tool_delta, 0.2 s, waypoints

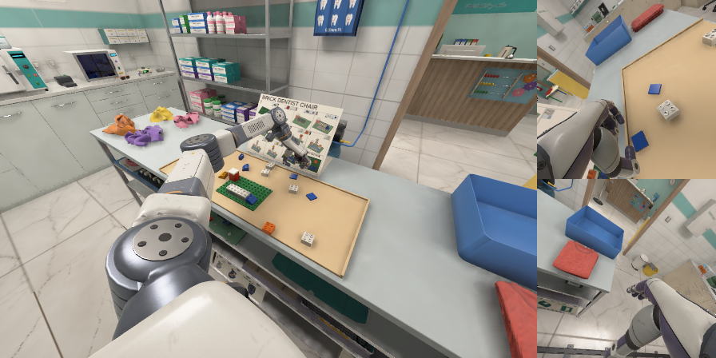R 537 211 -280, 0 100 0, 78 0 62, 96, tips 15 -12 123, 21 106 124, 4 106 125, -13 107 122, -28 104 102. L 113 458 638, 0 100 0, -95 0 32, 25, tips 16 -19 106, 16 -75 107, 6 -43 74, -10 -40 66, -21 -39 59. Base. Head 52 39. Camera 518, 0 63 78, 100 0 0

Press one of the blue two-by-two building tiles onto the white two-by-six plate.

R500499500500500500500 L499501499500499502499t500501501m500500500r500500499l500500499 B500500500 E498500
